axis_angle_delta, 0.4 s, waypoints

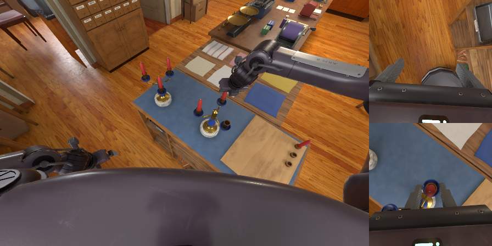R 594 -164 1032, 42 5 -91, 12 -99 0, 37. L 233 394 923, 25 18 -95, 57 -82 -1, 110. Base. Camera 120 7 1538, 48 4 -88, 8 -100 0

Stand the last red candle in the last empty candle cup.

right position: -1.9 -0.3 2.6; rotation: -0.75 -0.66 0.04 0.7; gripper: 4.0
left position: 0.0 0.0 0.0
base: 0.0 0.0 0.0
